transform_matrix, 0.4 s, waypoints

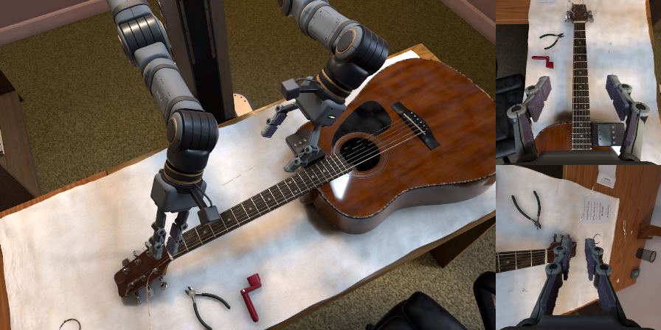R 752 -288 248, 35 -48 -81, 14 -83 55, 20. L 671 -28 299, 6 -63 -77, -100 -8 0, 80. Camera 1066 -220 935, -51 16 -84, 37 93 -4
right matrix: 0.926 0.140 0.350 0.752 0.304 -0.826 -0.476 -0.288 0.222 0.547 -0.807 0.248; gripper: 0.020
left matrix: 0.063 -0.996 0.056 0.671 -0.768 -0.085 -0.635 -0.028 0.637 -0.003 -0.771 0.299; gripper: 0.080

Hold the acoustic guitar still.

right matrix: 0.927 0.140 0.349 0.752 0.304 -0.826 -0.475 -0.289 0.222 0.546 -0.808 0.144
left matrix: 0.064 -0.996 0.056 0.671 -0.768 -0.085 -0.634 -0.028 0.637 -0.003 -0.771 0.196
